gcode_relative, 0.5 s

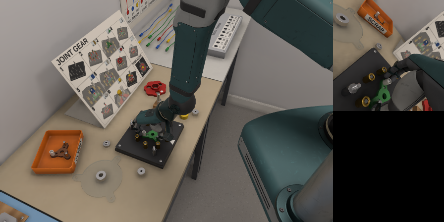R 376 373 51, 10 -7 -99, 53 85 -1, 61, tips 14 8 124, 24 82 126, 6 85 125. Base. Camera -177 401 733, 69 -11 -72, -15 -99 1

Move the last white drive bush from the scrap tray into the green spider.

G91 G1 X0.0 Y-0.6 Z5.6 A0.0 B0.0 C0.0 S69.2
M100 (thumb) 1.0 -0.2 0.0
M100 (index) 0.0 2.1 -0.4
M100 (middle) 0.0 1.4 0.0
